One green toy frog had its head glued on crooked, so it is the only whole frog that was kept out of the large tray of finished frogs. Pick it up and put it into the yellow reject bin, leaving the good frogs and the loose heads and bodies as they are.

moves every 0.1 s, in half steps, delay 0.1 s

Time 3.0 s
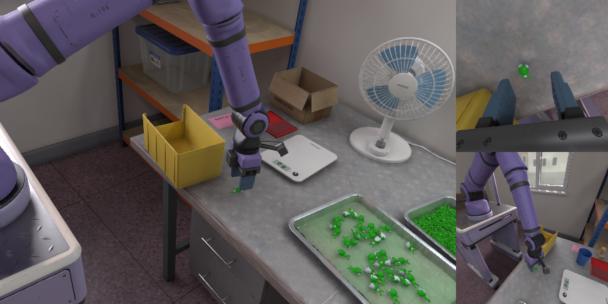C535 R521679469500600500533500405049e479536447

hold
hold
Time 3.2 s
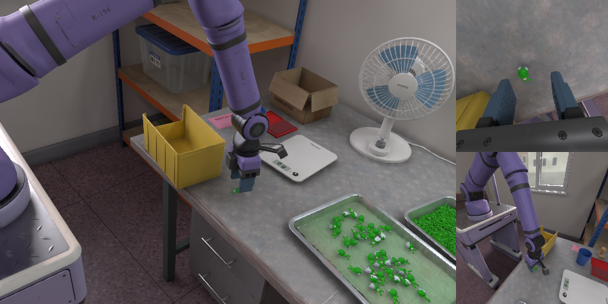C535 R521680469500600500533500406049e479536447

R498496501
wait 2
R498494501
hold
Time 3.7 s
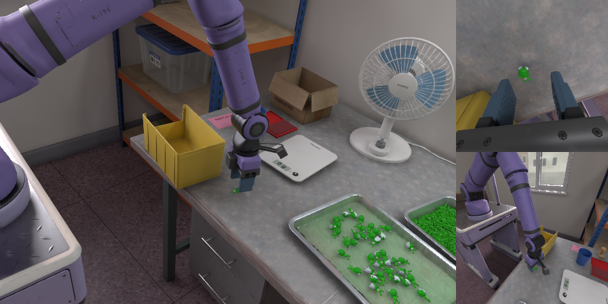C535 R521680469500600500533500406049e479536447

hold
R496500499
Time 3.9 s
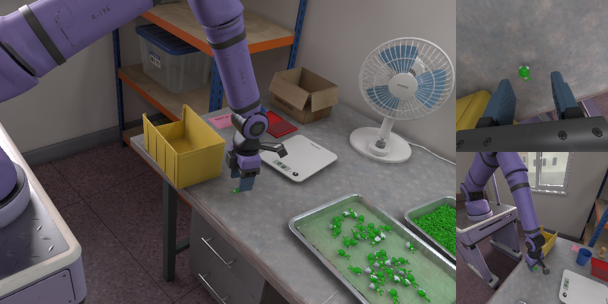C535 R521679469500600500533500406049e479536447

R493508504
R488516510
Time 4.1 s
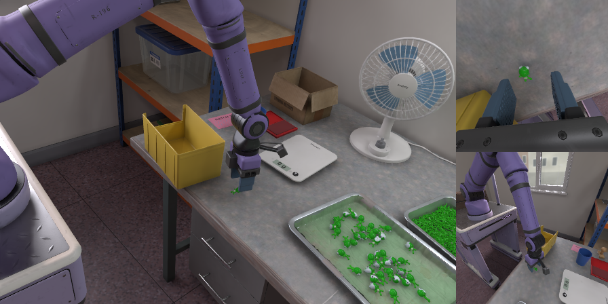C535 R521680469500600500533500406049e479536448

R489526512
R490532509
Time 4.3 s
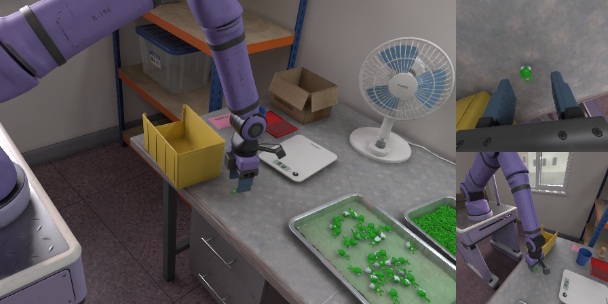C535 R520682470500600500533500406049e479539449

R493532504
R494524502
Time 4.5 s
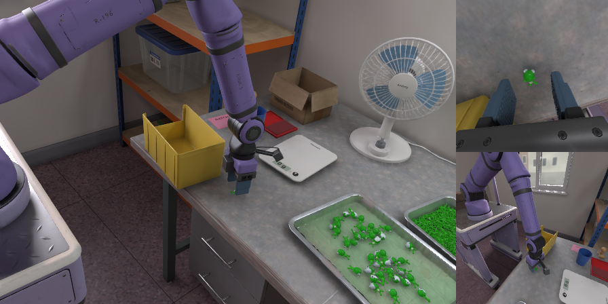C535 R519686471500600500533500406049e480542451

R498516501
R498508501
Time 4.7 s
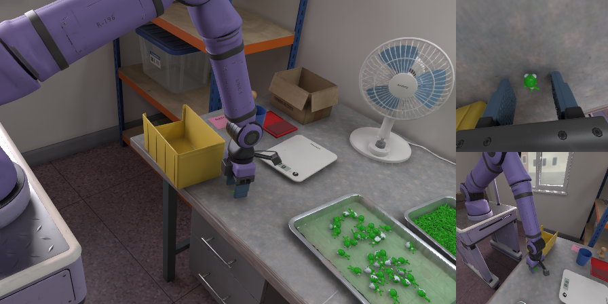C535 R519688471500600500533500406049e481543451

hold
hold
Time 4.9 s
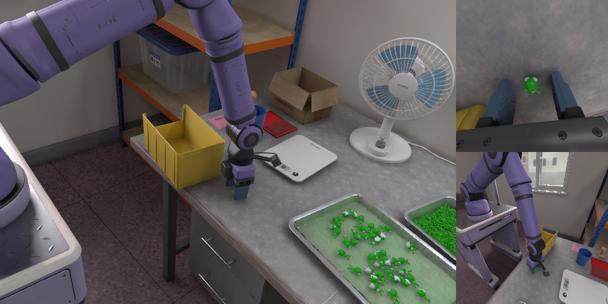C535 R519689471500600500533500406049e481544451

R500498500500500500460
R500498500500500500460
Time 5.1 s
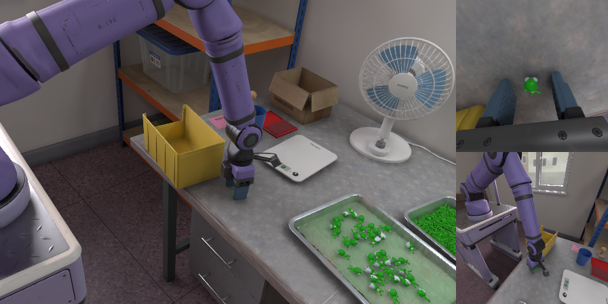C535 R519689471500600500533500406049e481544451

R497498499499500498460
R497498499499500498476
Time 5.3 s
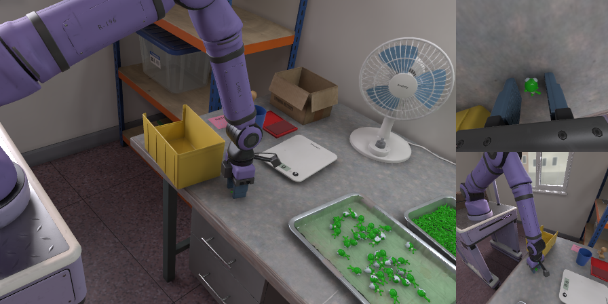C535 R519689471500600500533500406019e481544451

hold
hold
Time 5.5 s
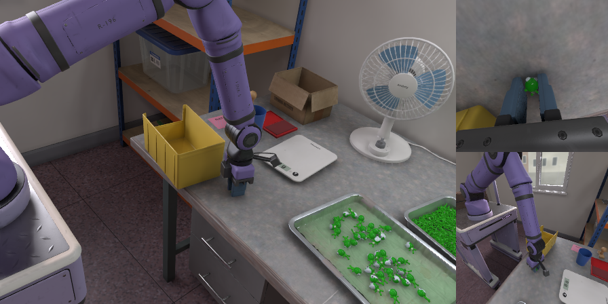C535 R519689471500600500533500406018e480544452

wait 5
R499498498
hold
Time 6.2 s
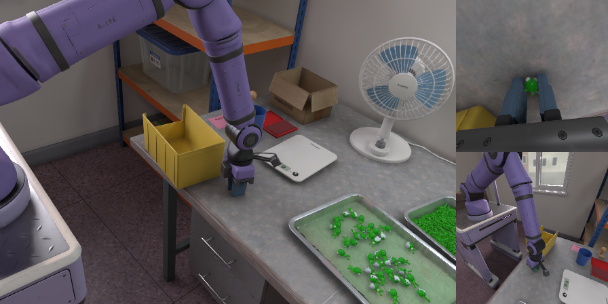C535 R519689471500600500533500406018e481544452

hold
hold
R498484501
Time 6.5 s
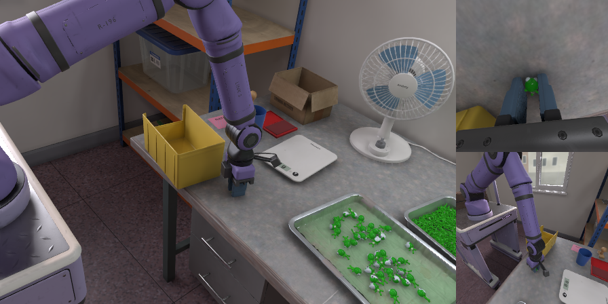C535 R519689471500600500533500406018e481544452

R498466501
R497442499
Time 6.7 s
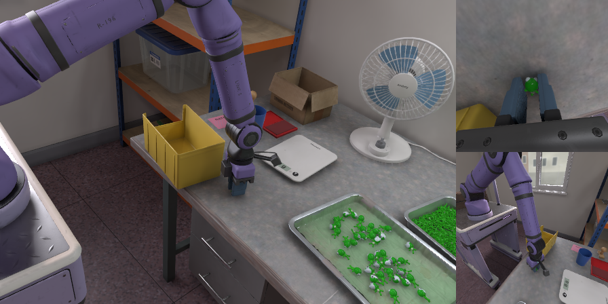C535 R519686471500600500533500406018e479541451

R497426499
R496416501501504502500
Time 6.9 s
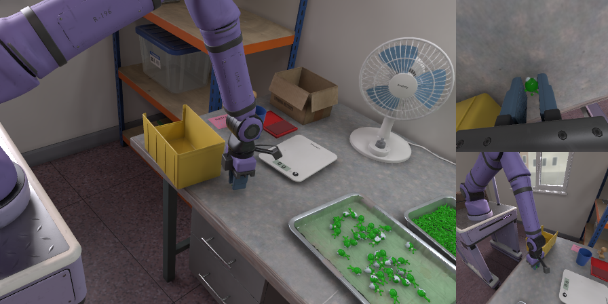C535 R519681471501600500533500406018e478538450

R497416503500508500500
R491422505500518500500
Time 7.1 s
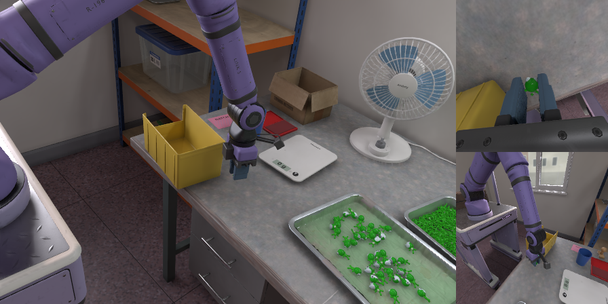C535 R519672471500600500531500405018e475532449

R484434509500530500500
R478444515500534500500
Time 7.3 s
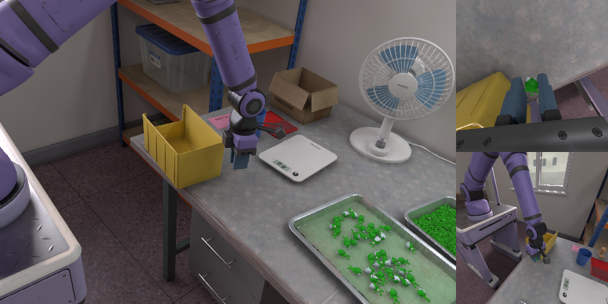C535 R517663472500600500520500402018e469523449

R473450519500536500500
R464458526500536500500
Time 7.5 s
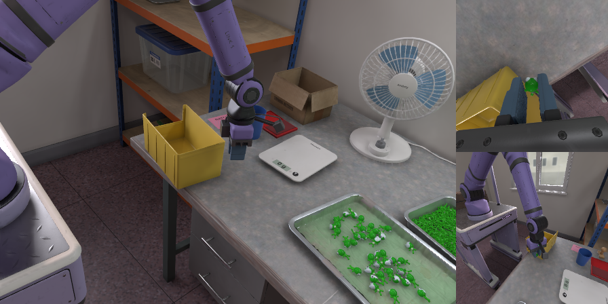C535 R515658474500600500510500400018e466521449

R460466532500536500500
R455478535502536499500
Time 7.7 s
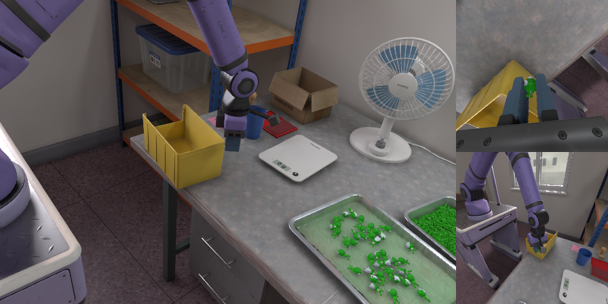C535 R510654478500600500492500400014e458516453

R453486536502534499500
R451494537500536500500
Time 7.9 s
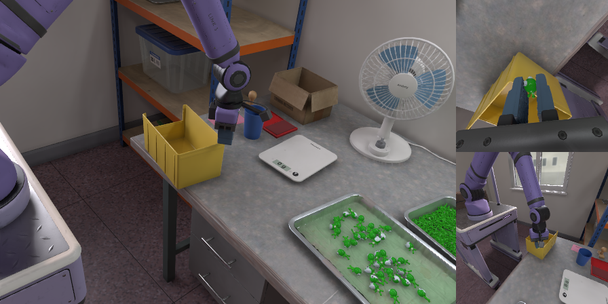C535 R505652482500600500479500402014e454515456

R449498537500536500500
R451502537500536500500
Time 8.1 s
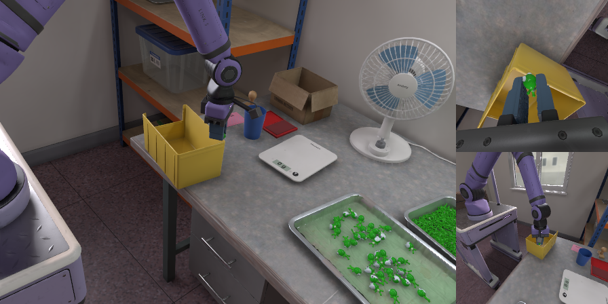C535 R500652486500600500466500406014e449514461

R451502537500534500500
R451502537500534500500
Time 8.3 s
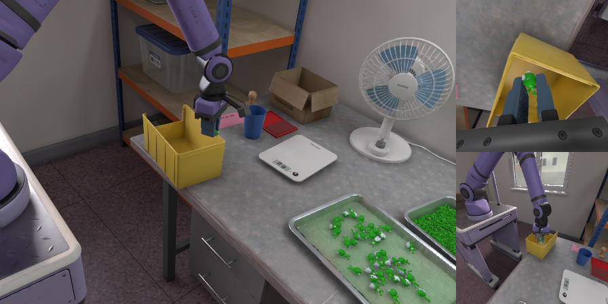C535 R495653490500600500454500411014e444515465

R451502537502536499500
R451502537502536499500
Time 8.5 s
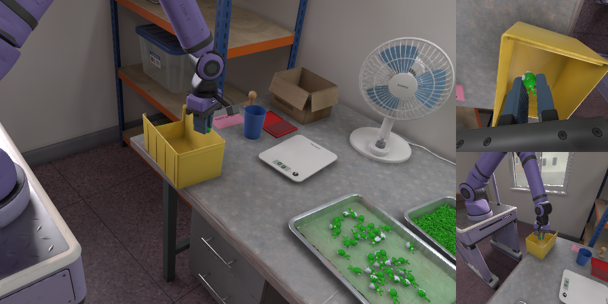C535 R491653493500600500445500416014e442515466

R453502536500534500500
R456502533500532500500
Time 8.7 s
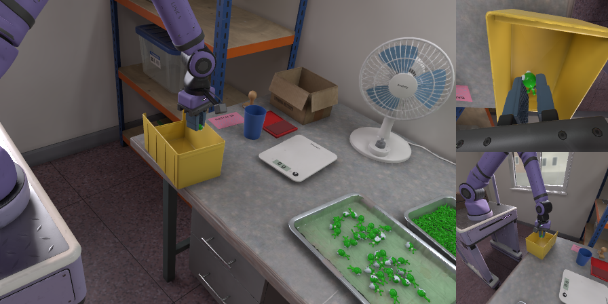C535 R484654498500600500432500427014e434515472

R461502529500528500500
R469500520500522500500
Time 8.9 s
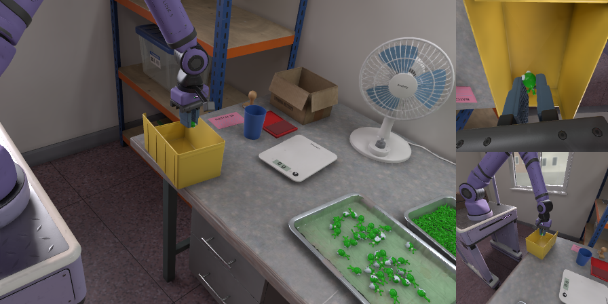C535 R481654501500600500426500433014e432516473

R478500515500514500500
R488498508502508499500
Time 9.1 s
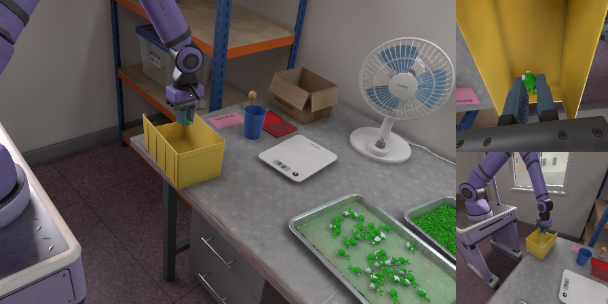C535 R478654503500600500421500438014e428516475

R496498501
hold
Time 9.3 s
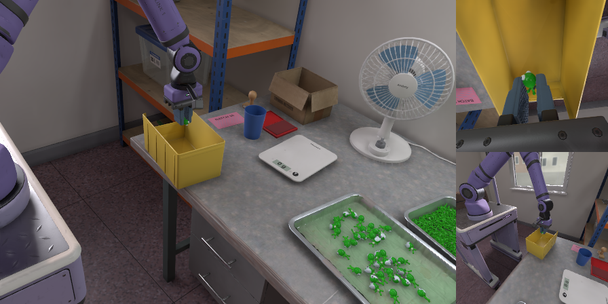C535 R477654504500600500420501440014e427517476

hold
R497518499
R497540499498500501500
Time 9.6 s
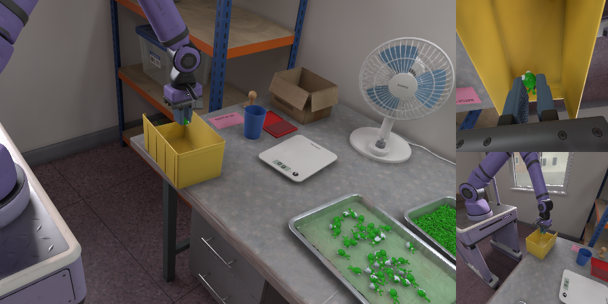C535 R477654504500600501420501440014e427516476

R497562497
R497576497
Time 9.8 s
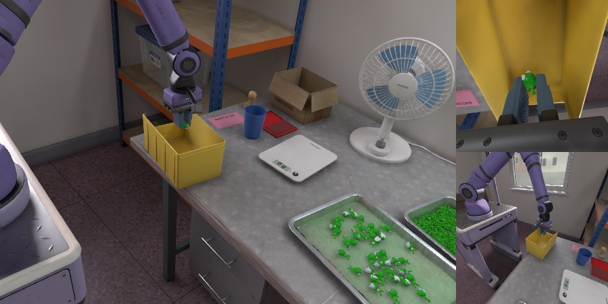C535 R477660504500600500420500440014e430522479

R499582498499500498500
R500582500
